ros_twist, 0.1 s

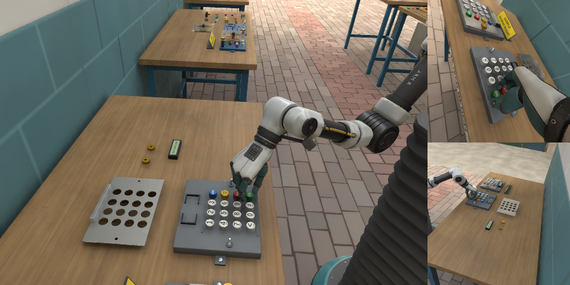R 569 -226 44, 0 0 -100, 97 26 0, 14, tips 15 26 124, 15 66 125, 7 44 66, -10 42 59, -22 41 53. Base. Camera 914 244 608, -37 -73 -58, -90 44 2

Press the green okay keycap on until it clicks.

twist: {linear: {x: -0.001, y: 0.001, z: 0.069}, angular: {x: 0.01, y: 0.01, z: 0.29}}
gripper: {position: 0.020}
thumb: {thumb_x: 0.000, thumb_y: 0.000, thumb_z: 0.000}
index: {index_x: 0.000, index_y: 0.000, index_z: 0.000}
middle: {middle_x: 0.000, middle_y: 0.003, middle_z: 0.013}
ring: {ring_x: 0.000, ring_y: 0.000, ring_z: 0.000}
little: {little_x: 0.005, little_y: -0.010, little_z: 0.007}
cmd_vel: {linear: {x: 0.000, y: 0.000}, angular: {z: 0.00}}
